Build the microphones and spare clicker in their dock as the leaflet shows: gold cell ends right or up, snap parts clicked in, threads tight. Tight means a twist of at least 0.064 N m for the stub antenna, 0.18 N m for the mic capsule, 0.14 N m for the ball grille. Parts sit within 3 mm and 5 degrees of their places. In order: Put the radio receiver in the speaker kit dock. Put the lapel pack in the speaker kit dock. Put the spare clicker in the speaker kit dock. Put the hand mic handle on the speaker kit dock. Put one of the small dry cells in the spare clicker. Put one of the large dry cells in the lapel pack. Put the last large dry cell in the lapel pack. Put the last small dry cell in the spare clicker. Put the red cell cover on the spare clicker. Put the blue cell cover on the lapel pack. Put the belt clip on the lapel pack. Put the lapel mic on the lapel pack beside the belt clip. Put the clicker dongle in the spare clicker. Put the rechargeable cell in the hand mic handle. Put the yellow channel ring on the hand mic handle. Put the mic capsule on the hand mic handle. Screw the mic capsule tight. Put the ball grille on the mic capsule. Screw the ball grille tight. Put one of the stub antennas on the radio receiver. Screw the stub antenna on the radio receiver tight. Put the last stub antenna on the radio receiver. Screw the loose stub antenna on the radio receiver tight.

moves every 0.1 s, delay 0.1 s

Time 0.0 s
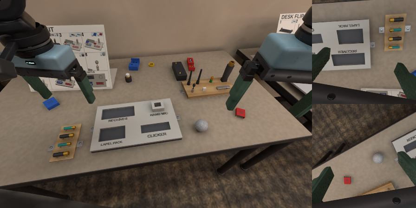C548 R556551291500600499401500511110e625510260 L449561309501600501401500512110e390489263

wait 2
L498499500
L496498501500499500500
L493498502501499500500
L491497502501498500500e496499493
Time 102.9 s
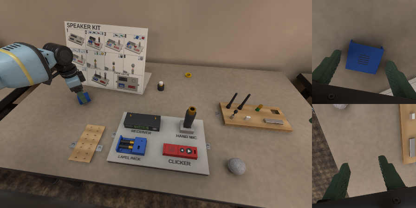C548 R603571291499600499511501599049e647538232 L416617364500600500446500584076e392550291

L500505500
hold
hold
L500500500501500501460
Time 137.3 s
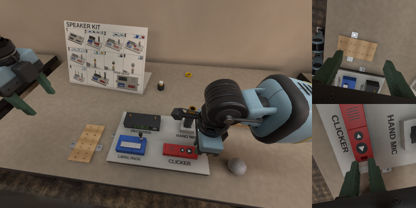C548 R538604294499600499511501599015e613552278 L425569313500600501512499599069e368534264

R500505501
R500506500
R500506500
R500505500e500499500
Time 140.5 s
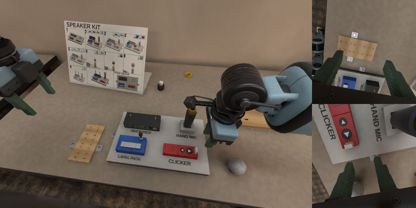C548 R550596302499600500511501599034e623547271 L425569313500600501512499599069e368534264

R555489533e519490481
R555490534500500499500
R555491534
R555493534
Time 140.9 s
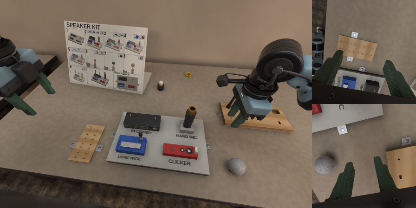C548 R573591317499600499511501599034e630544264 L425569313500600501512499599069e368534264

R555493534
R555496533
R553503532
R549511531
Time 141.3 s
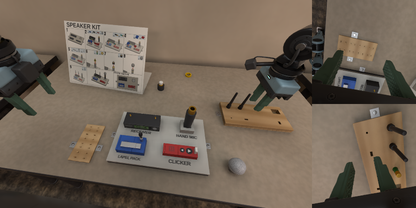C548 R597589332498600499511501599034e630543264 L425569313500600501512499599069e368534264

R541519526
R533523521
R523520515
R514513510
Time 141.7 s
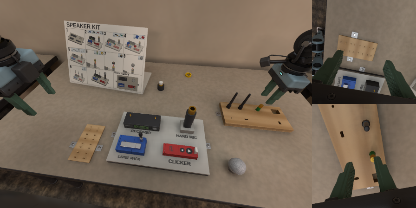C548 R614596343498600500511501599034e626546268 L425569313500600501512499599069e368534264

R506507505
hold
hold
hold
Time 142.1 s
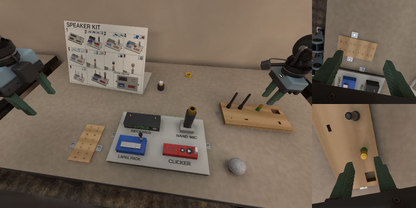C548 R616599345499600500511500599034e626546268 L425569313500600501512499599069e368534264

hold
hold
R500507500
R500513500499500500500
R500518500
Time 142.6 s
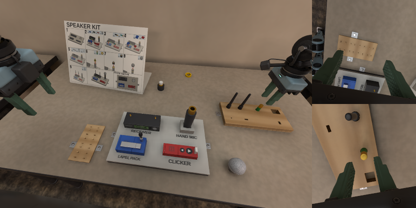C548 R616601345499600500511500599034e625548269 L425569313500600501512499599069e368534264

R500519501
R500517500
R500511500
R500505500
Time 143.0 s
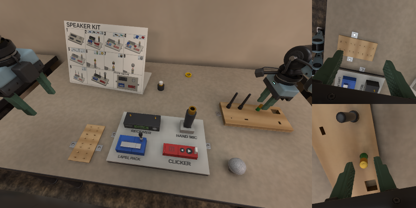C548 R616608345499600499511501599034e625551269 L425569313500600501512499599069e368534264

hold
hold
R500500500500500500466
hold
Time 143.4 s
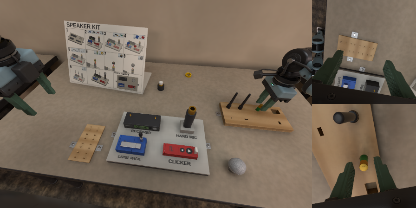C548 R616609345499600499511501599029e625551269 L425569313500600501512499599069e368534264

hold
hold
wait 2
R500496500
R500492500
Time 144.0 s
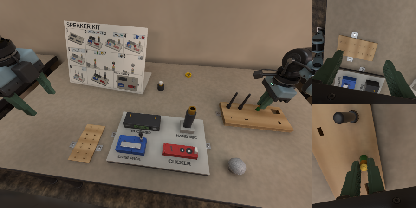C548 R616609345499600499511501599013e625551269 L425569313500600501512499599069e368534264

R500485499
R497479497
R491473492
R483472485e510486491
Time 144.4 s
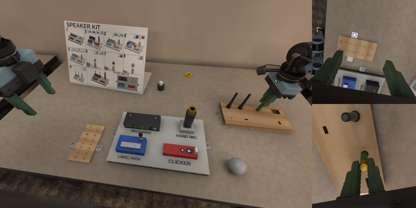C548 R615602344499600500511500599013e626547268 L425569313500600501512499599069e368534264

R473472477e513486486
R464475471
R457477469
R452478470
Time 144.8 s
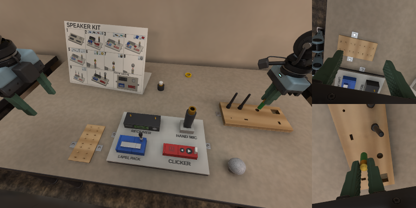C548 R602590333499600500511500599013e632543262 L425570313500600501512500599069e368534264

R448479473
R446479476
R443479481
R441480486e479489523
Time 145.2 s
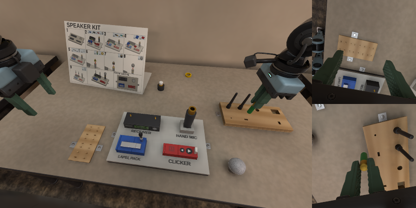C548 R580581321499600499511501599013e628540266 L425570313500600500512500599069e368534264

R440481491e473487527
R441481496e468486528
R441483501e463482528
R444488504500500500500e462478525
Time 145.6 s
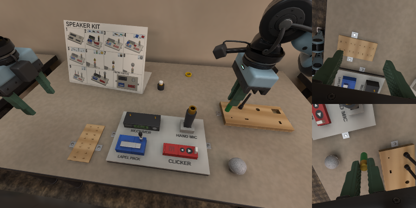C548 R555572318500600499511501599013e615533277 L425569313500600501512499599069e368534264

R453494505e465485520
R464498505
R477503504
R488505503
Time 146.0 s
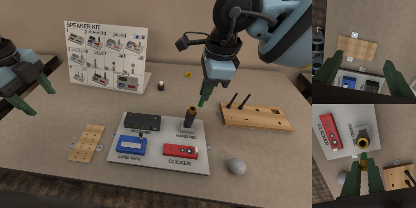C548 R536570319500600498511502599013e602529284 L425570313500600501512500599069e368534264

R496503501
R499501500
hold
hold
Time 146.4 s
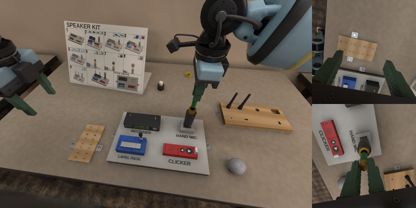C548 R534572320500600499511501599013e601529285 L425570313500600501512499599069e368534264

R500502500501500500500
R500505500
R501506500
R501506500
R500505500
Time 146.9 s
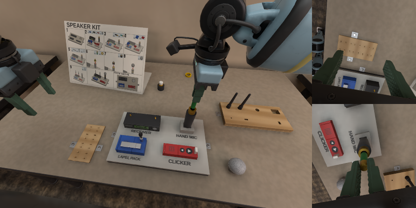C548 R535573320500600499511501599013e602531284 L425570313500600501512499599069e368534264

R499505500
R500504500
R500504500
hold
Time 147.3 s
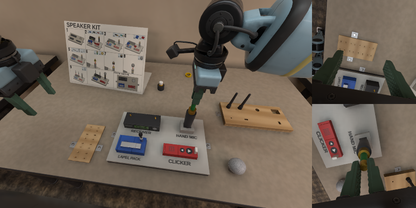C548 R535576320500600499511501599013e602532285 L425570313500600501512499599069e368534264

hold
hold
R500505500
R500510500
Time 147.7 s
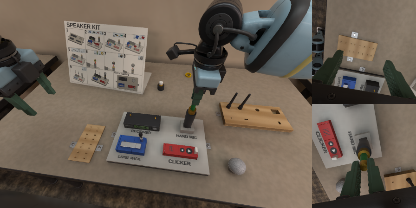C548 R534577320500600500511500599013e602532285 L425570313500600501512499599069e368534264

R500512500
R500511500
R500511500
R500511500
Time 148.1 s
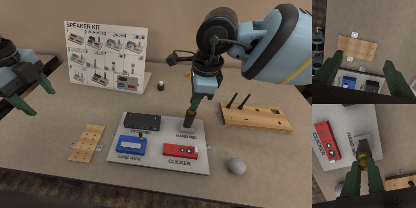C548 R534582320500600499511501599013e602535285 L425570313500600501512499599069e368534264

R500508500
R500505500500500500514
R500503500
hold
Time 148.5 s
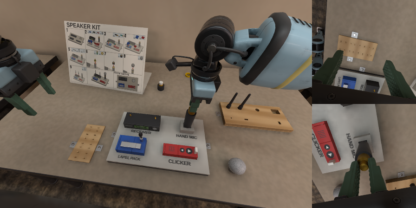C548 R534584320500600499511501599027e602536285 L425570313500600501512499599069e368534264

hold
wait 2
R500493500
R500485500
R500482500
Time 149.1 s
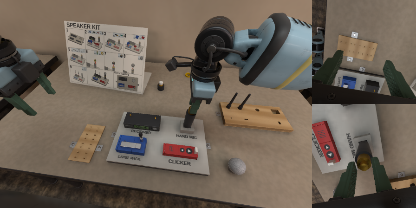C548 R534582320500600499511501599027e602535285 L425570313500600501512500599069e368534264

R500484500
R500491500
R500497500
hold
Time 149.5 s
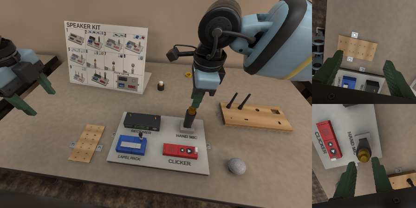C548 R534577320500600499511501599027e602533285 L425570313500600501512499599069e368534264

hold
B502502500
B509506500
B519512500
B528519500
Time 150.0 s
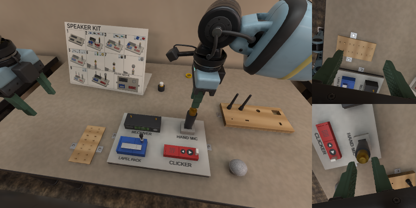C548 R534577320499600500511500599027e601533286 L425569313500600501512499599069e368534265

B537525500
R499500501500500500500 B543529501
B548532501
B551534500
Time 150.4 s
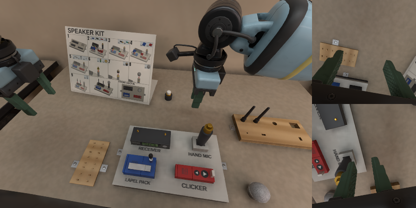C548 R534577320499600500511500599027e602533285 L425569313500600501512499599069e368534264

B551534500
B550534501
R500500499 B547532501
B542529500
